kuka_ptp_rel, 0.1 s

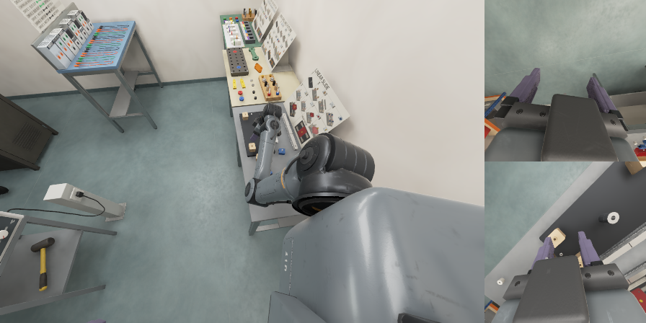R joints 20 0 86 106 -5 -102 -70, 232 -646 959, 32 -7 -94, -20 -98 0, 50. L joints 29 -2 13 75 -32 -106 20, 579 275 968, 0 0 -100, 0 -100 0, 94. Torso joints 558. Base. Head -77 60. Camera 174 -65 1674, 11 -49 -87, -98 -22 0

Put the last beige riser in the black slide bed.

R: PTP_REL {A1 0.19, A2 -2.08, A3 1.58, A4 2.62, A5 1.11, A6 -1.36, A7 -5.57}
L: PTP_REL {A1 -0.03, A2 0.03, A3 -0.03, A4 -0.05, A5 0.00, A6 0.08, A7 0.02}
